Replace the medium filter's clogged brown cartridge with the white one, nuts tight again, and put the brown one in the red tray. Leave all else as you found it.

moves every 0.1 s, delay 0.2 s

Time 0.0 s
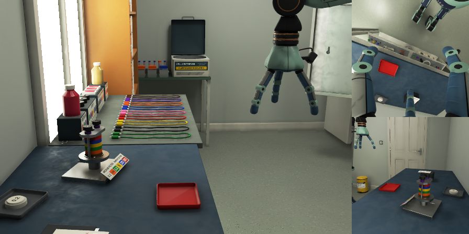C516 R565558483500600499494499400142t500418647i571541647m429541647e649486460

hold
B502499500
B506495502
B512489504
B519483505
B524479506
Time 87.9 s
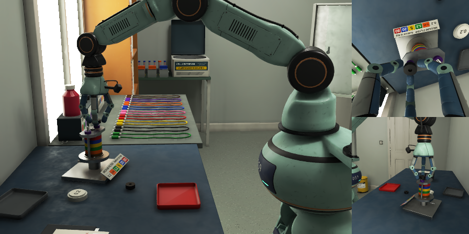C516 R433589557499600500414500450036t500474647i522512646m478513646e512495535

R500500500500555500500
R500500500500555500500
R500500500500555501500
R500500500500557501500
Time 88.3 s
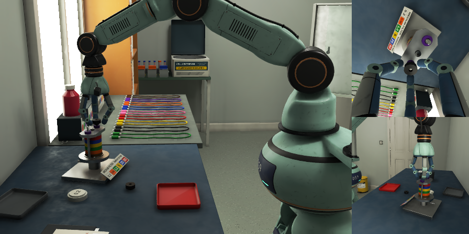C516 R433589557500600500405500532036t500474647i522512646m478513646e512495535

R500500500500557500500
R500500500500556500500
R500500500500556501500
R500500500500556501500
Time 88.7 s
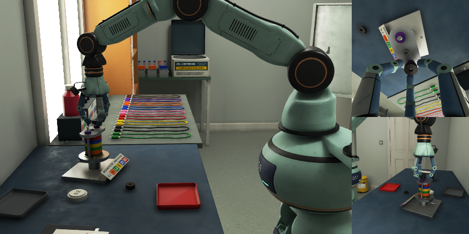C516 R433589557500600500461500592036t500474647i522512646m478513646e512495534

R500500500500556501500
R500500500500556500500
R500500500500555500500
R500500500500556501500
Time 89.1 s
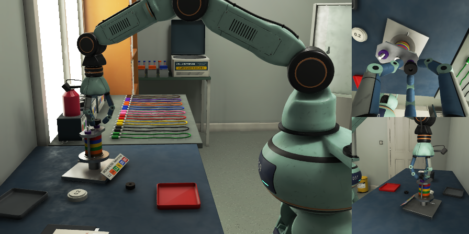C516 R433589557499600500544500590036t500474647i522512646m478513646e512495535

R500500500500552501500
R500500500500533500500
R500500500
hold
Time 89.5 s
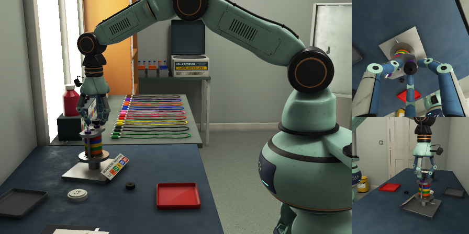C516 R433589557499600500596501529036t500474647i522512646m478513646e512495535

R500500500500500500500
R500500500
Rt500505500i496498500m504498500
hold
Rt500505500m504498500
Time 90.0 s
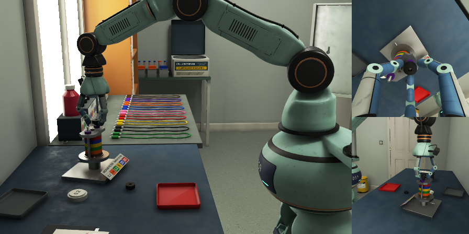C516 R433589557500600500598500519036t500474647i522512646m478513646e512495535

Ri496498500m504497500
Rt500500499i500501500m504497500
Rm504497500
Rt500504499i497498499m503498499
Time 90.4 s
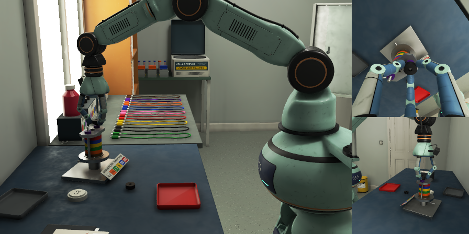C516 R433589557500600500598500519027t500478647i519511647m482510647e512495535

Rt500509497i491495496m507496496
R500500500500496500500t500508498i492495497
R500500500500476500500t500508497i491495496m508495495
R500500500500456500500t500509497i490493496m510494495
R500500500500446500500t500510496i489492495m512493494
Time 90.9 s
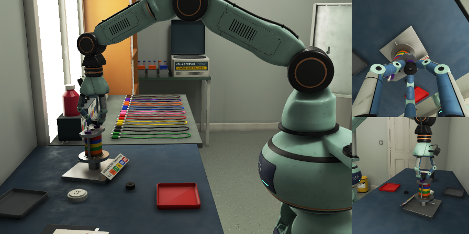C516 R433589557500600500596500527025t500479646i518511646m483509646e512495535

R500499500500445500500t500511495i487491493m513493493
R500500500500444499500t500513494i486490492m515492492
R500500500500444499500i485490492m516491491
R500499500500443500500
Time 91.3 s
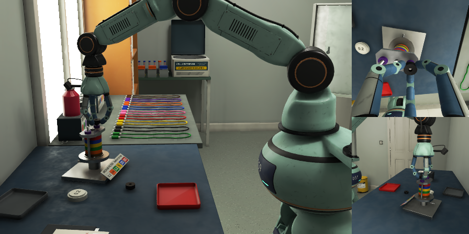C516 R433589557499600500549500587024t500480646i517511646m483509646e512495535

R500499500500444500500
R500499500500443500500
R500499500500443499500
R500499500500445499500
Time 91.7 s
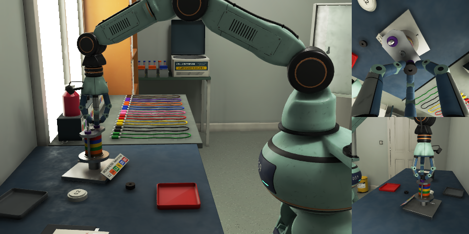C516 R433589557499600500465500594023t500480646i517510646m483510646e512495535

R500499500500445500500
R500499500500445500500
R500499500500444500500
R500499499500444500500
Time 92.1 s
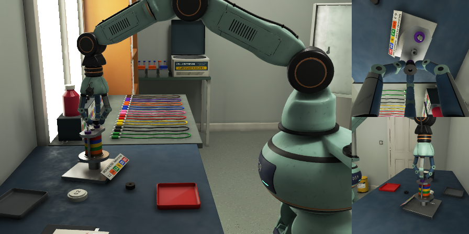C516 R433589557500600500411500546023t500480646i517510646m483509646e512495535

R500499499500444500500
R500499500501445500500
R500499500501443500500
R500499500500443499500
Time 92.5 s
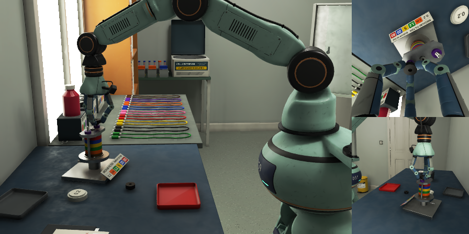C516 R433589557499600500411499455023t500480646i517510646m483509646e512495535

R500499500500444499500
R500499500500445500500
R501499499500444500500
R500499499500443500500
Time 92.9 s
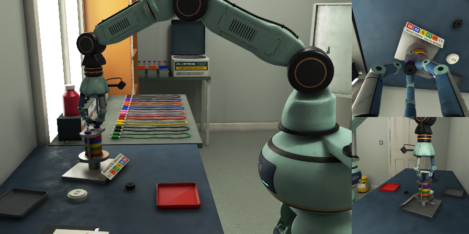C516 R433589557500600500475500403023t500480646i517510646m483509646e512495535

R500499500500446500500
R500499500500455500500
R500499499501467500500
R500499499501482500500t500511496i489491494m514493493
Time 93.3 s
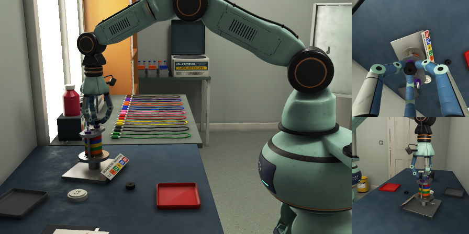C516 R433589557500600500554500416023t500480646i517510646m483509646e512495535

R500500500500493500500t500509496i490492495m512494494
Rt500510496i489492494m513493493
hold
Rt500508497i491494496m510494495
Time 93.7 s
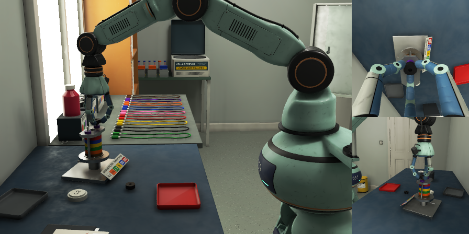C516 R433589557500600500573500431024t500480646i517510646m483509646e512495535

R500499500500502500500t500503499i497498499m503498499
R500499500500503500500t500499500i501500500m499501500
R500500500500503500500t500497500i503501500m497502500
R500500500500504500500t500496500i504502500m496502500
R500500500500513500500
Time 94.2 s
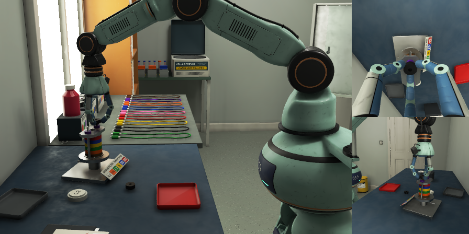C516 R433589557500600500571500429026t500479647i518510647m483510646e512495535

R500500500500524500500i502501500
R500500500500538500500t500499500i501501500m498501500
R500500500500549501500
R500500500500555501500
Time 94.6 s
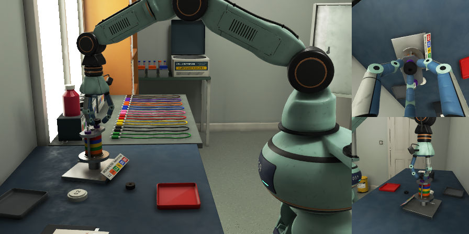C516 R433589557500600500560500420033t500475647i522512647m479512646e512495535

R500500500500557500500
R500500500500557500500
R500500500500556500500
R500500500500555501500
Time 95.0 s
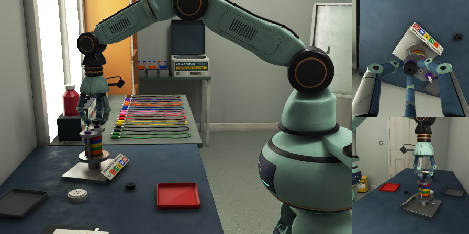C516 R433589557500600500480500402035t500475647i522513647m478513646e512495535

R500500500500556501500
R500499500499556500500
R500500500499556500500
R500500500500556501500
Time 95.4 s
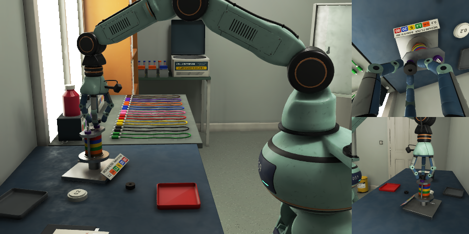C516 R433589557499600501413500450035t500475647i522513647m478513646e512495534

R500500500500556501500
R500500500500555500500
R500501500500555500500
R500500500500556500500
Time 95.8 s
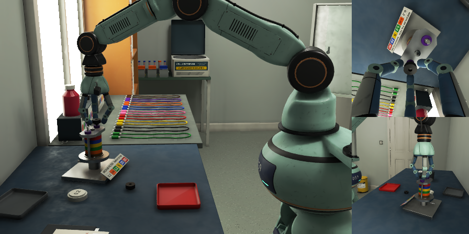C516 R433589557499600500403499522035t500475647i522513647m478513646e512495535

R500499500500555501500
R500500500500556501500
R500500500500555500500
R500500500500555500500
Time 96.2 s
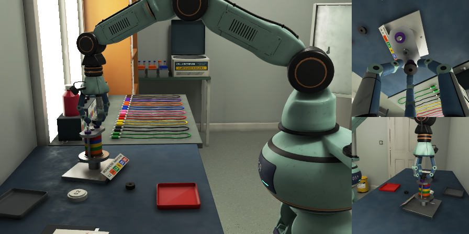C516 R433589557500600500452500588035t500475647i522513647m478513646e512495534

R500500500500556501500
R500500500500556501500
R500500500500556500500
R500500500500556500500
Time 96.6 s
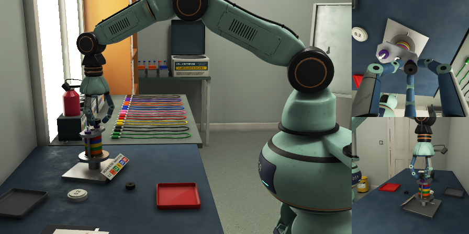C516 R433589557500600500543500590035t500475647i522513647m478513646e512495534

R500500500500552501500
R500500500500532501500
R500500500500511500500
hold
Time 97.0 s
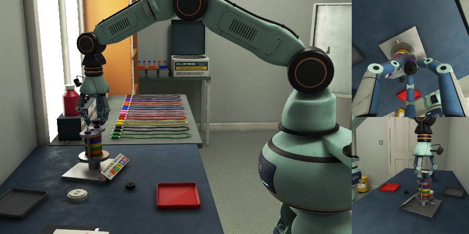C516 R433589557500600500596500529035t500475647i522513647m478513646e512495535

hold
Rt500506500i496498500m504498500
hold
Rt500506500i496498500m504498500
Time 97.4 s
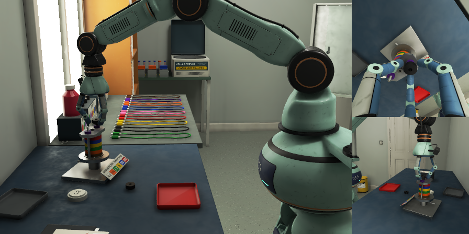C516 R433589557500600500598500520035t500475647i522513647m478513646e512495535

Rt500501500i495498500m504498500
Rt500500499i495497500m504498500
R501500500i499500500m502499500
Rt500508497i494496497m506497497
Rt500514495i488494493m511494494
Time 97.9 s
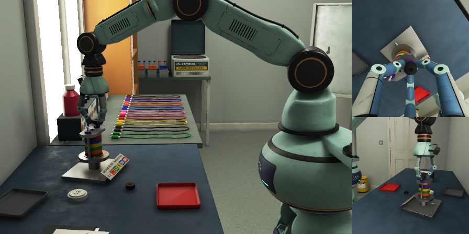C516 R433589557500600500598500520026t500478647i518511647m482510647e512495535

R500500500500496500500t500517493i483491490m516491491
R500500500500477500500
R501499500500456500500i484490491
R501499500500446499500t500510496i490492495m511496495
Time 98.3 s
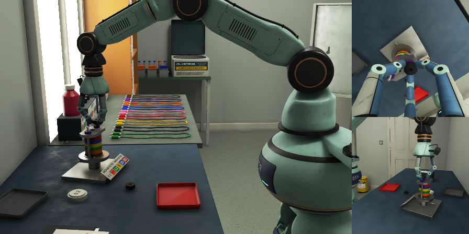C516 R433589557500600500598500522023t500480647i517510646m483509646e512495535

R500499500500444499500t500511496i489491494m513495494
R500499500500444500500t500513495i487490493m515494493
R501499500500445500500t500514494i485488491m516493491
R500499500500444500500
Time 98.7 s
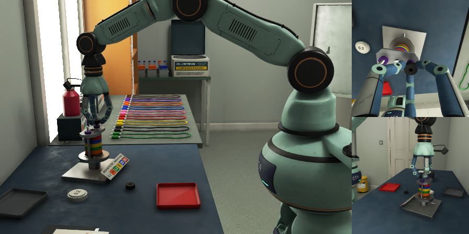C516 R433589557500600500547500588023t500481647i517511646m483509646e512495535

R500499500500443500500
R500499500500443500500m516493492
R500499499500444499500
R500499499500444499500
